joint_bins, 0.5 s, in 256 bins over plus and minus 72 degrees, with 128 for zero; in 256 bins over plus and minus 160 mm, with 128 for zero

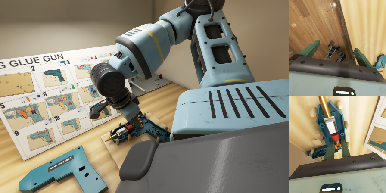R joints 18 126 17 137 109 -83 -5, 340 -375 42, -18 -30 -94, 85 -53 1, 21. L joints 149 53 -83 112 -68 107 -92, 455 252 167, 0 0 -100, 41 -91 0, 110. Torso joints 231. Base. Head -70 34. Camera 197 -84 369, 28 -78 -55, -94 -34 0

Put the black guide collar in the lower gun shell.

132 128 129 127 132 125 126 84 128 128 128 128 128 128 128 255 128 128 128 128 128 128
